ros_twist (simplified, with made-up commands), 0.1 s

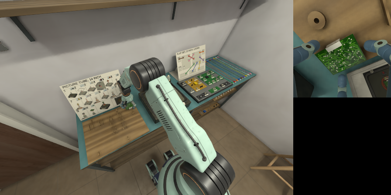R 548 83 33, 0 0 -100, 86 51 0, 83, tips 0 -50 147, 43 24 146, -43 25 146. Base. Camera 42 175 739, 56 -29 -77, -46 -89 0

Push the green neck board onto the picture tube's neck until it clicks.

twist: {linear: {x: 0.000, y: 0.000, z: 0.000}, angular: {x: 0.00, y: 0.00, z: 0.00}}
gripper: {position: 0.070}
thumb: {thumb_x: 0.000, thumb_y: 0.060, thumb_z: 0.000}
index: {index_x: -0.056, index_y: -0.031, index_z: 0.000}
middle: {middle_x: 0.050, middle_y: -0.029, middle_z: 0.000}
cmd_vel: {linear: {x: 0.000, y: 0.000}, angular: {z: 0.00}}
